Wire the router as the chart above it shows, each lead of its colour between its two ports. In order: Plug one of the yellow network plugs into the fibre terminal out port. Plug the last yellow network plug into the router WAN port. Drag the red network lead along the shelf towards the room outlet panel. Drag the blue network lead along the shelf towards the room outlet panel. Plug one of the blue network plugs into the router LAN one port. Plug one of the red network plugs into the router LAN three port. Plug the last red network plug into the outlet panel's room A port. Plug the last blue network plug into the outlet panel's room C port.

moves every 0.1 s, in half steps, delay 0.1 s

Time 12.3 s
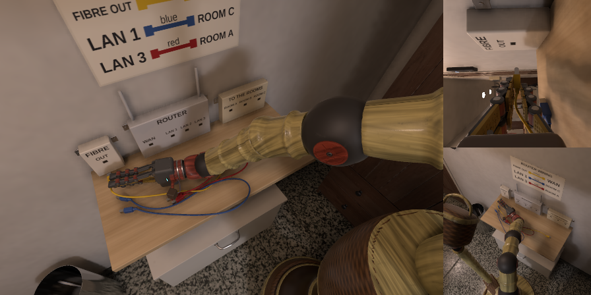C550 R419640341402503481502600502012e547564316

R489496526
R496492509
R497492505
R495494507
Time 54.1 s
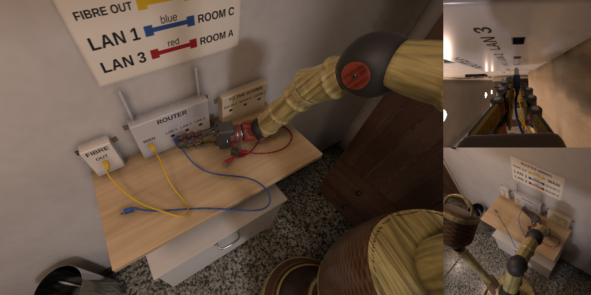C550 R467640375402503481503600501012e568551341

R492494504
R494496505
R495496511
R492496514
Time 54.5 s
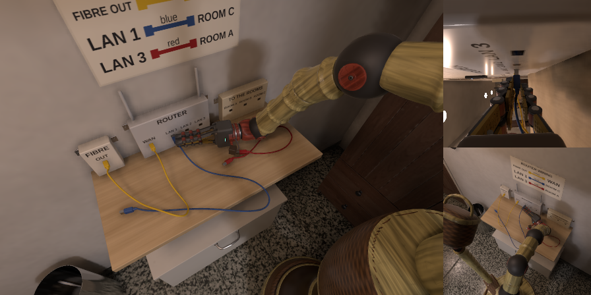C550 R466640376402503481502600501012e567552341

R491496516
R491496516
R489494519
R490496515
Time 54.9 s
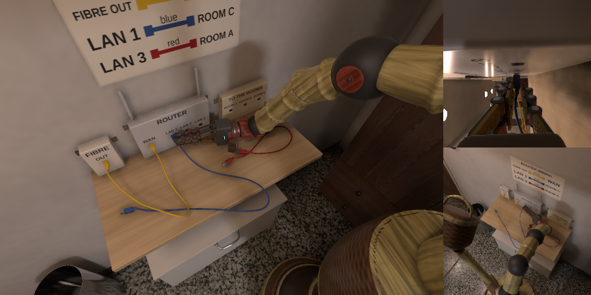C550 R465640378402502480502600501012e567554343

R490496515
R492494511
R494494505
R497494500
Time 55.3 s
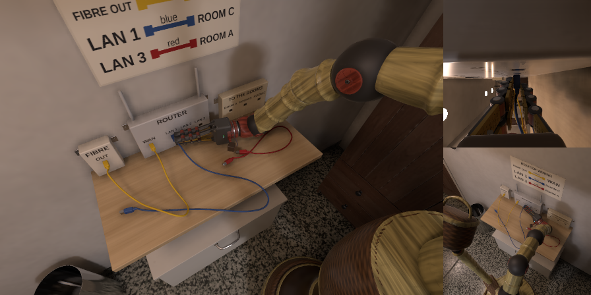C550 R465640378402502479502600501012e567554343

R498494499
hold
hold
R501494498
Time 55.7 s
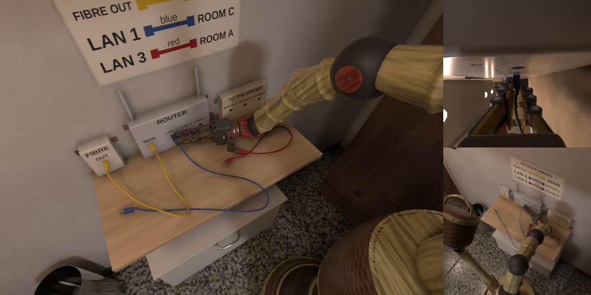C550 R465640378402502480502600501012e567553342

R502496497500502500513
hold
hold
hold
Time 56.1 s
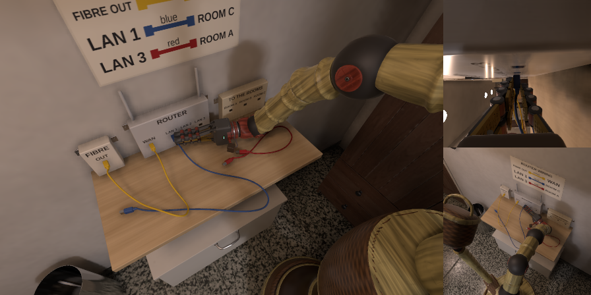C550 R465640378402502481502600501012e567553342

hold
R503494495
hold
hold
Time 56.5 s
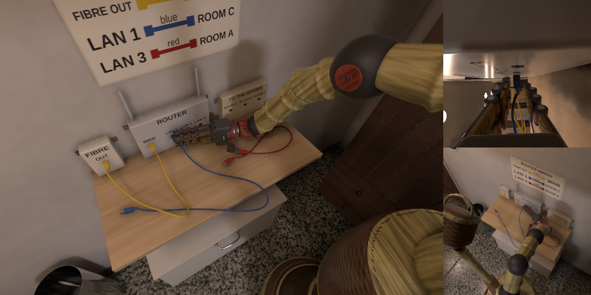C550 R464640378402503481502600501025e567552342

hold
hold
R514494500
R528492502503498500500
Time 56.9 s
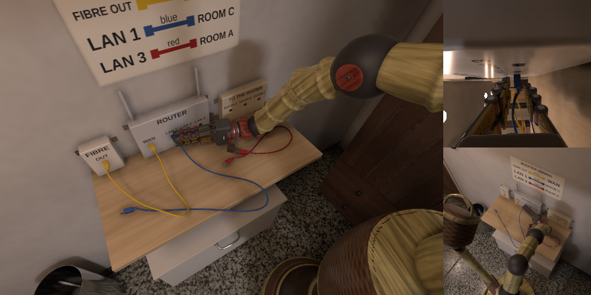C550 R465640378402503481502600501025e567552342

R537484499508494499500
R540476496515488496500
R539468491521482495500
R536462487526478494500
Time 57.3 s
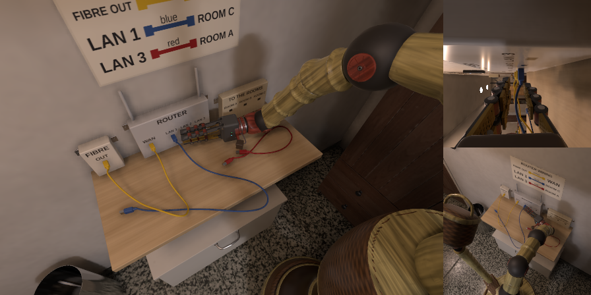C550 R473636377404507474504599511025e572546342

R536462487529476494500
R538464488531476495500
R539468486529476494500
R541470487529474494500
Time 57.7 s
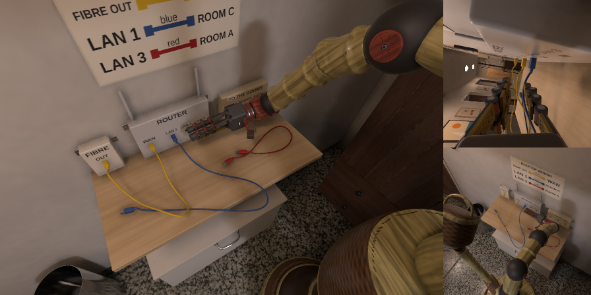C550 R481629375410519461505594533025e577537341

R540472489529474494500
R541474490532474493500
R541476490532476493500
R541478490529476494500
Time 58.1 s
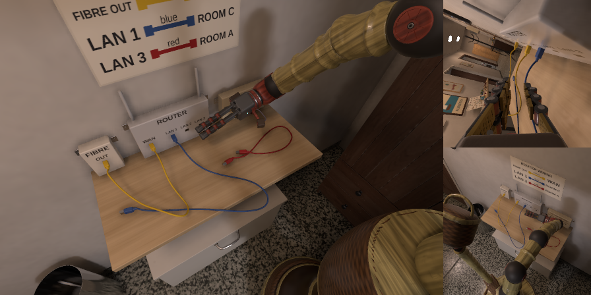C550 R489625373419533452502584554025e581529339

R541482490529474494500
R540486492529474494500
R537490492529476494500
R537492492530476492500
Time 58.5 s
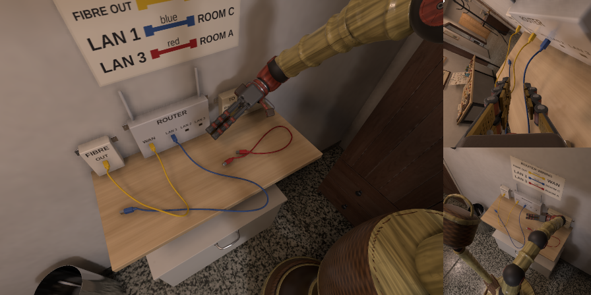C550 R498622371430547447494571570025e584523336

R536494491530474492500
R536496491530474492500
R533502491529476494500
R531502495531476495500
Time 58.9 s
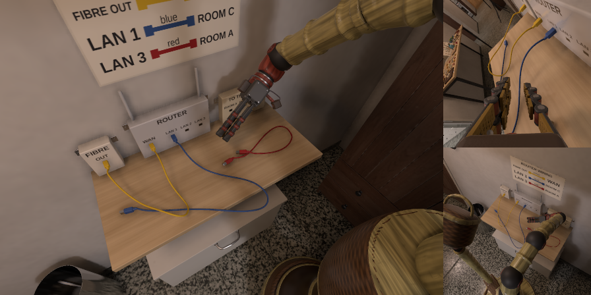C550 R505623370442562448484554582025e585517331

R529506494532476493500
R526506494530476492500
R525510493529476494500
R521514495529476494500
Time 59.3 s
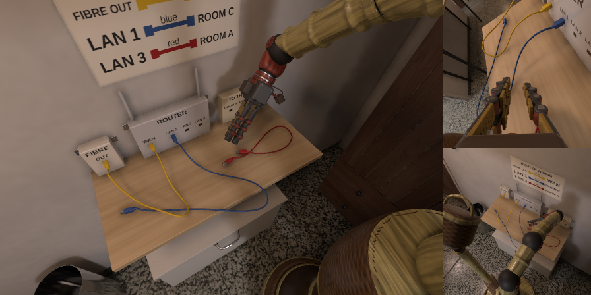C550 R510625369454576454471536589025e585513326

R518518496529476494500
R516520494530476492500
R512522494530478492500
R508522496531478495500
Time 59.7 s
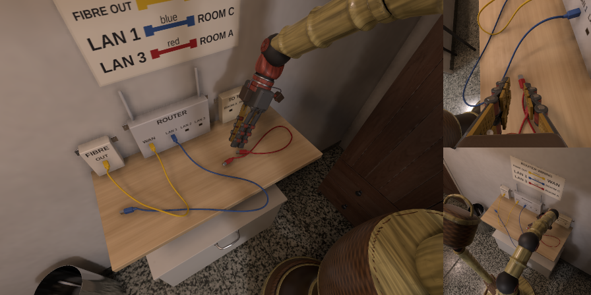C550 R513630368465587465457519588025e584511320

R503526495529476494500
R501528496529478494500
R498526496526480494500
R498520496520484497500
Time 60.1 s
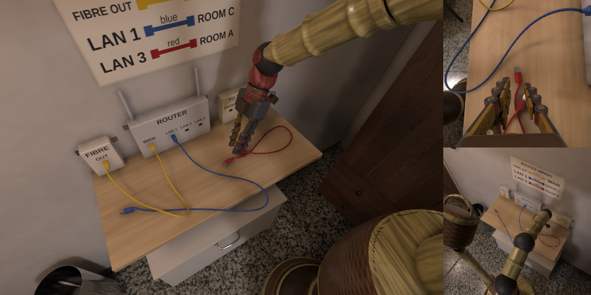C550 R513637368474594478443503582025e582510315

R500508497511492498500
hold
hold
hold
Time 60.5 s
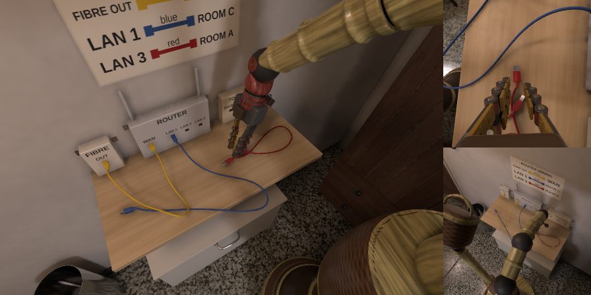C550 R513638367476595482440500580025e582510314

R503504495508500506500
R504512491516500512500
R504518483520500517500
R502520484522500518500
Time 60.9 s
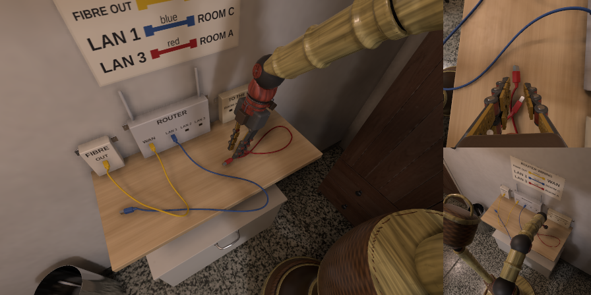C550 R513641366469595491440488579025e585509309

R501524488520500514500
R496524495513500509475
R494522498
R494516498
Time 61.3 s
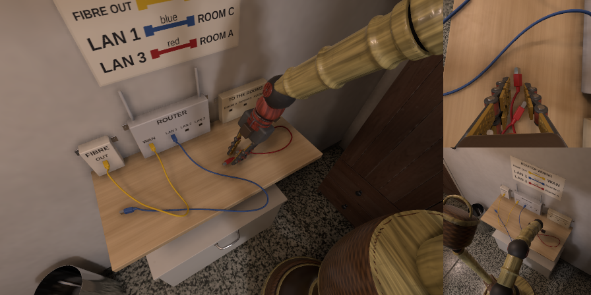C550 R512647365463593500441476578025e587512306

R497508498
hold
Re503512495
hold
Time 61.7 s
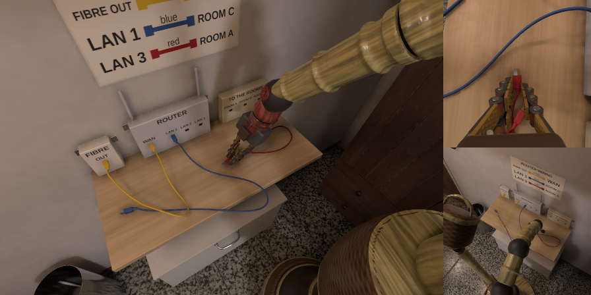C550 R511649365462593500442476578014e586513306

hold
hold
R504504498500500500500
R500498500
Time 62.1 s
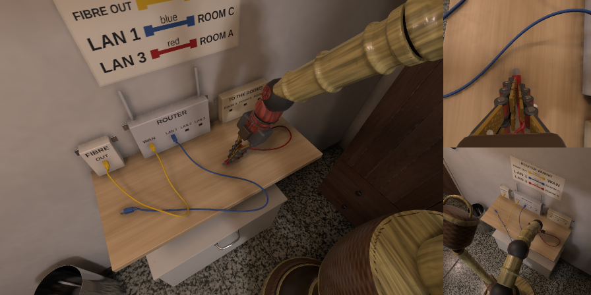C550 R511648365462592500442476578002e587513306

hold
hold
hold
hold
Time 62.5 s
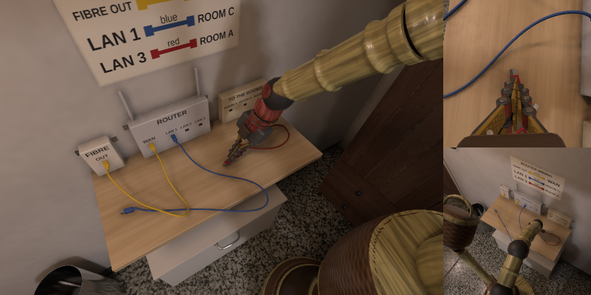C550 R511647365462592500442476578000e587513306

hold
hold
R502496497
hold
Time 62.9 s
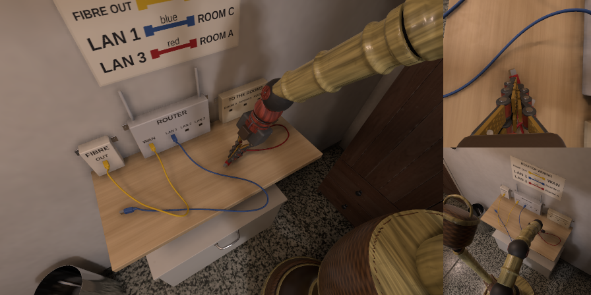C550 R511648365462593500442476578000e587513306

hold
R503496500
hold
R503496500500500500519
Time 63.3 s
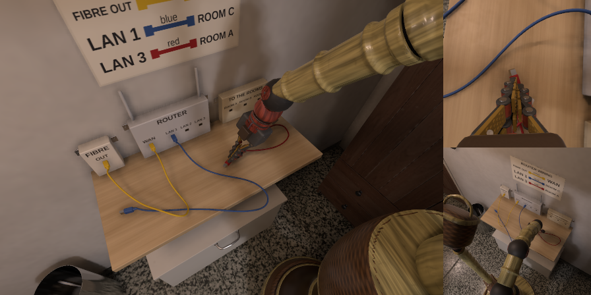C550 R511648365462593500442476578000e587513306

hold
hold
hold
hold
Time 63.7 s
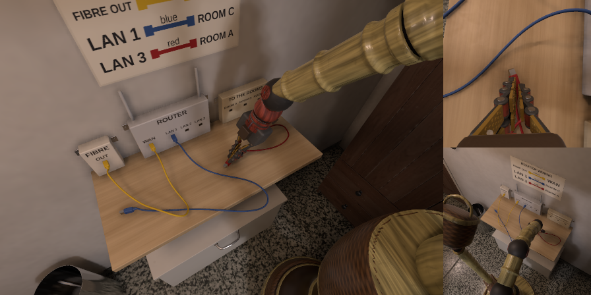C550 R511648365462593500442476578013e587513306

hold
hold
hold
R505494496
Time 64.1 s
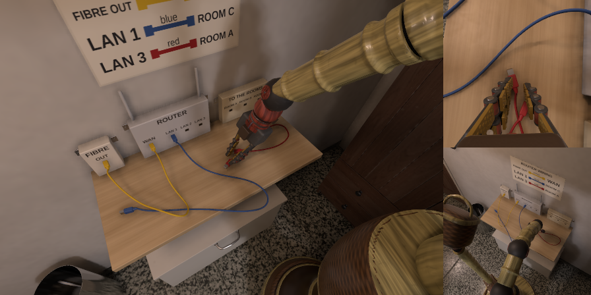C550 R511648365462593500442476578025e587513306

R510486497
R514476498
R518464498
R518458498
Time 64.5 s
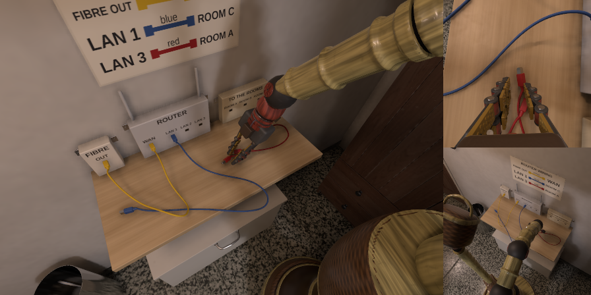C550 R513644364462593501442476578025e589510304

R516462499
R511474498
R506486499
hold
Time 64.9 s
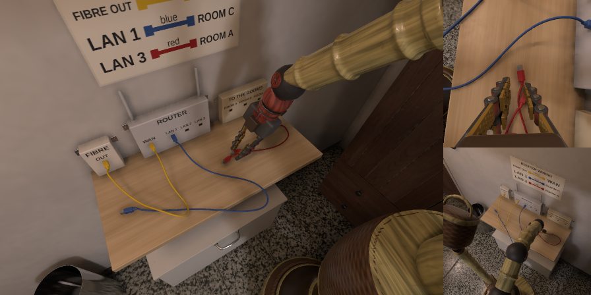C550 R515638364462593500442476578025e592507302

hold
hold
R499490504495496497500
R495486511488492489500
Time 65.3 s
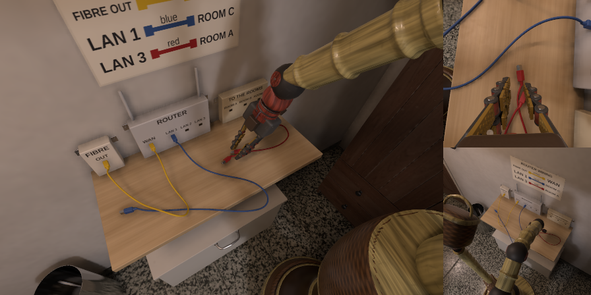C550 R515638365463593499441477577025e591507303

R487490518483490486500
R483500520480488483500
R486506517482488485500
R492510511486490488500
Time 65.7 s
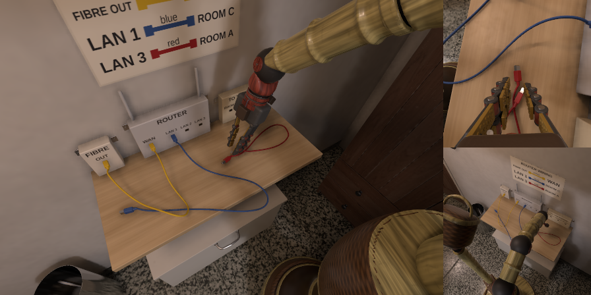C550 R511638369475595483433495574025e582511314

R498504503492494494500
hold
hold
R502496497
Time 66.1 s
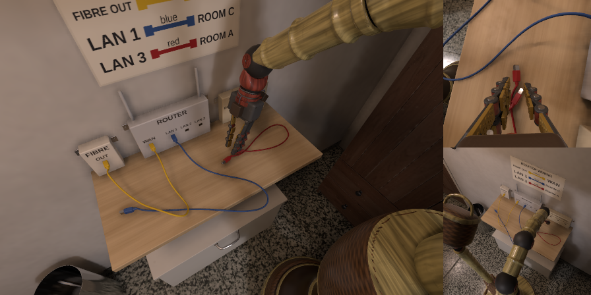C550 R511638370478595479431500572025e580513317

R501500498498500499500
R497506500492500494500
R494514501484502491500
R496524499476502488500
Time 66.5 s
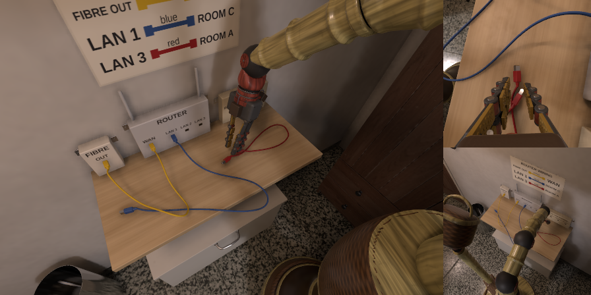C550 R510640370482595473431507572025e577516321

R494526498474500489500
R495526494479500492500
R498524489485502494475
R500520486
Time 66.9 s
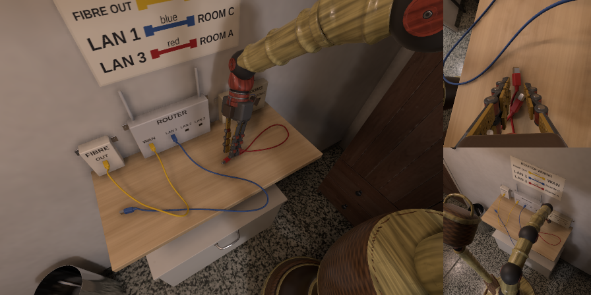C550 R508647370488590458433524570025e570525330

R501514488
R500506493
hold
hold
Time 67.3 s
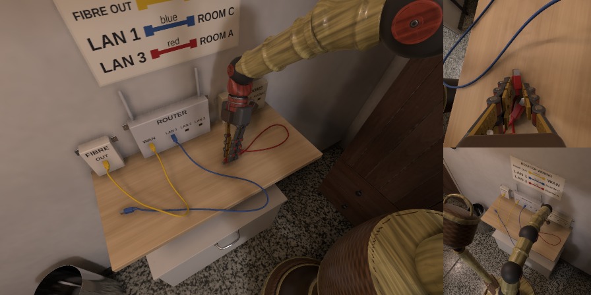C550 R508649368488590458433524570017e570526330

hold
hold
hold
hold
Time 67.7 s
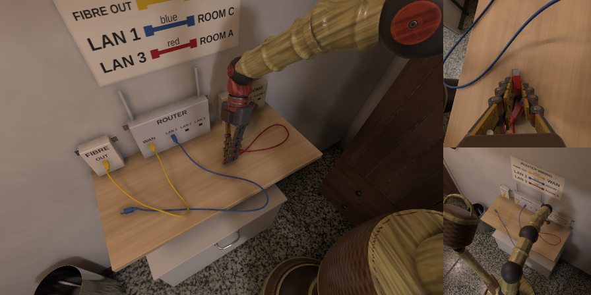C550 R508649368488590458433524570016e569526330

hold
hold
hold
hold
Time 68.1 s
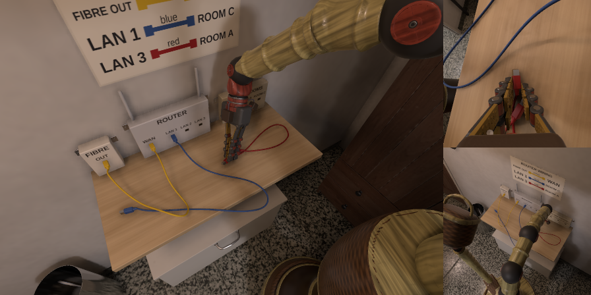C550 R508649368488590458433524570015e569526330

hold
R502498497500500500510
hold
hold
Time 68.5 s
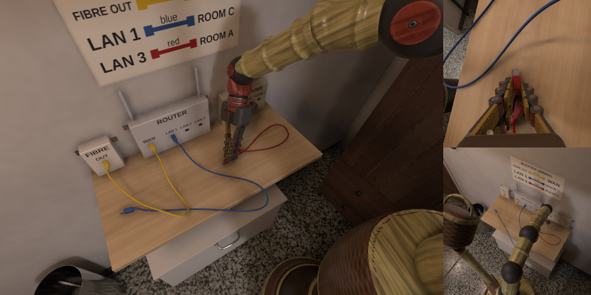C550 R508649368488590457433524570015e569526330

hold
hold
hold
hold
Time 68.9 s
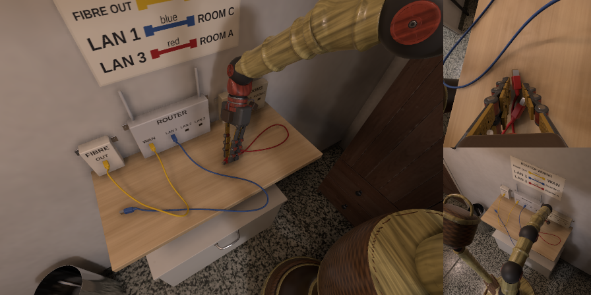C550 R508649368488590458433524570025e569526330

R503490502
R506478509
R507464515
R507458515
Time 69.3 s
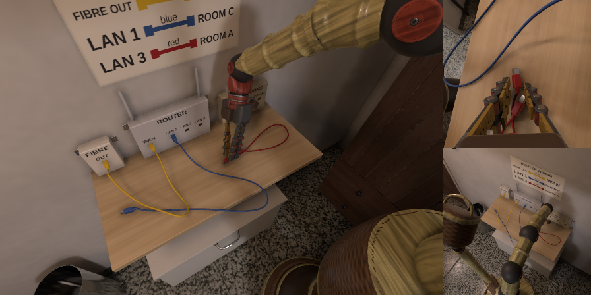C550 R508645370488590458433524570025e570525330

R507460515
R506466512
R504478508
hold
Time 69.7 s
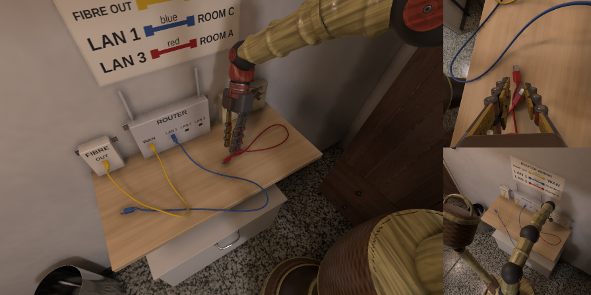C550 R509639373488590458433524570025e572522330

hold
hold
R501512491500496500500
R500528483
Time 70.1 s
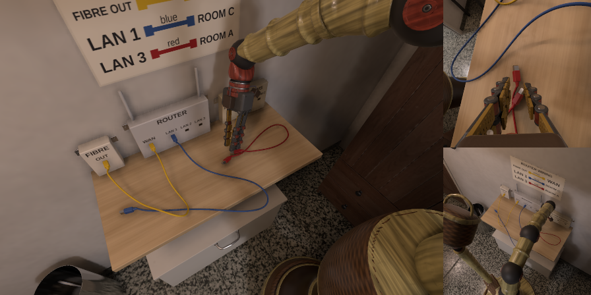C550 R509640373489590458432524569025e571523331

R499536477499496502500
R498534479500496503475
R497526483
R499518487
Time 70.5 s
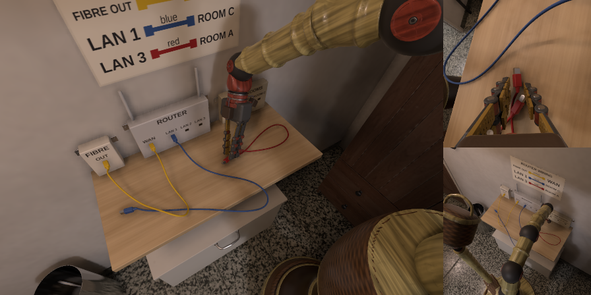C550 R508648369489590457430524568025e569526331

hold
R503502495
hold
hold
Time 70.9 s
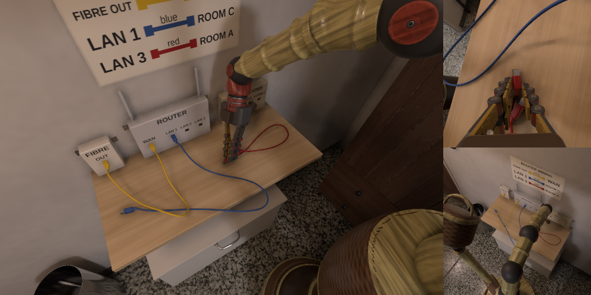C550 R508649368489590457430523568017e569526330

hold
hold
hold
hold
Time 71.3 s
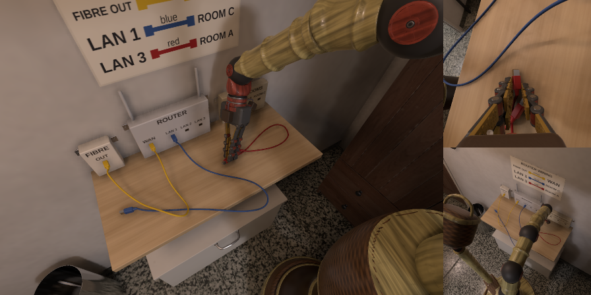C550 R508649368489590457430524568016e569527331

hold
hold
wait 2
R501496498
hold
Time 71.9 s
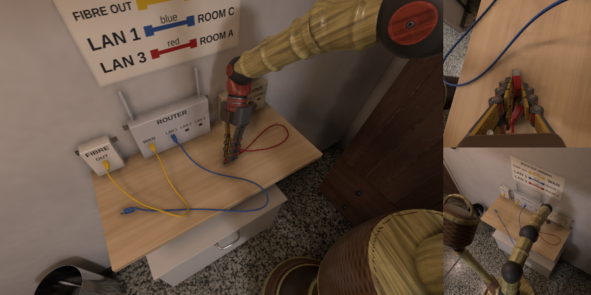C550 R508649368489590457430524568015e569527331

hold
R504498498
R504496498
hold
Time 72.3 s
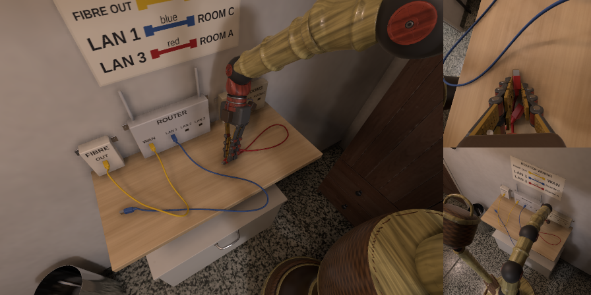C550 R508649368489590457430524568015e569526331

hold
hold
hold
R501496498500500500510
